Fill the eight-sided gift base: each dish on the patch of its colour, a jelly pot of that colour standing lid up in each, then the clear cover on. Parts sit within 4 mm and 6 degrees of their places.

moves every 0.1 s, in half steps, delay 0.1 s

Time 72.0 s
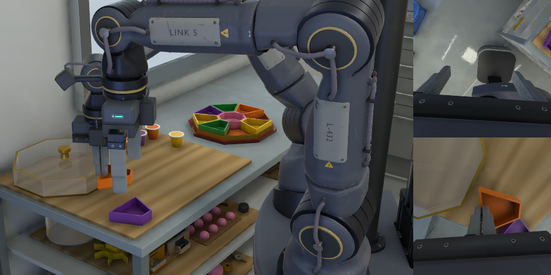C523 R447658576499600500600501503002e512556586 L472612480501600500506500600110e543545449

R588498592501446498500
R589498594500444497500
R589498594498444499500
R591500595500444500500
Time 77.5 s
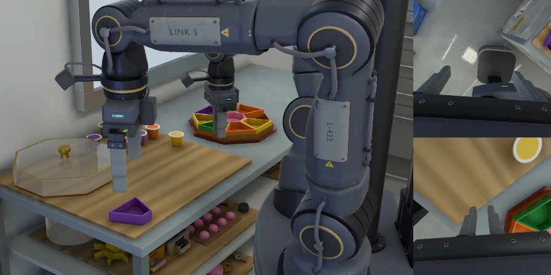C523 R508661635500600500463500593019e555547606 L472612480501600500506500600110e543545449

R434498392500478500500
R433498391499476502500
R433500391499476502500
R433500391499476502500
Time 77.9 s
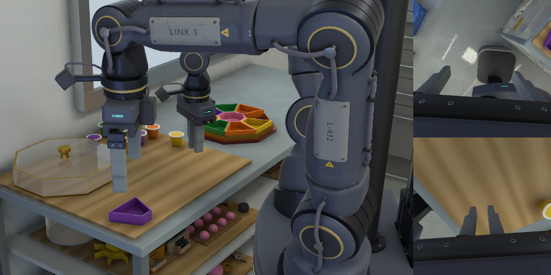C523 R493661611500600501447500585019e549547606 L472612480501600500506500600110e543545449

R433498391497476500500
R433498391498478499500
R433498393500478500500
R433498391499476502500
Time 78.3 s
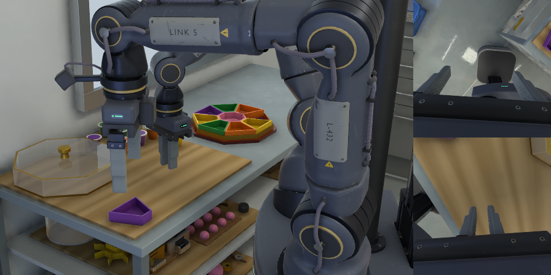C523 R478661588501600500433500574019e534550603 L472612480501600500506500600110e543545449

R436500396499476502500
R438500400499478502500
R451502420499484502500
R464504442499488502500
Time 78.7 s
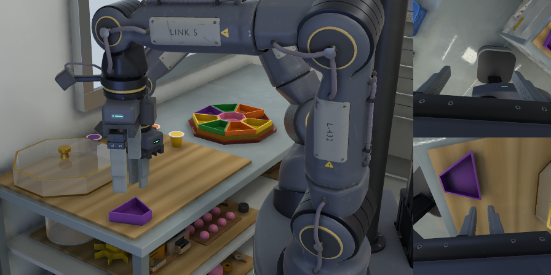C523 R464661564500600500421500561019e518554595 L472612480500600500506500600110e543545449

R480510467499492502500
R491514486
R500510497
R502504501500500500500
